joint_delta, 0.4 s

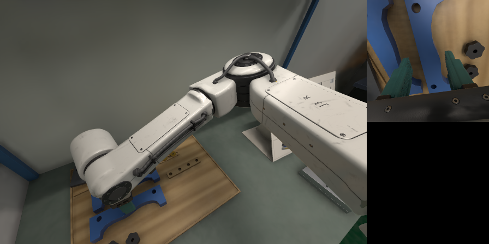R joints 27 89 -107 122 79 -76 13, 745 187 83, 0 0 -100, -99 13 0, 55. Torso joints 462. Base. Head -35 42. Camera 511 147 540, 61 -42 -67, -57 -82 0

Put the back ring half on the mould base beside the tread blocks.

R499490489495486505499500 B500500500 E501500
